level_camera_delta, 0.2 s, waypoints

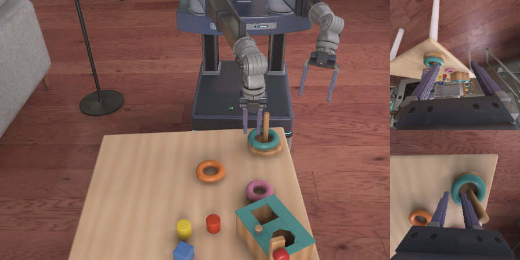R 136 811 1013, 0 100 -1, 99 0 -11, 30. L 351 749 1106, -28 74 -61, 91 0 -42, 80. Camera 877, -4 62 78, 100 6 0

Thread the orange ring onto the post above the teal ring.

R488500492 L500500500
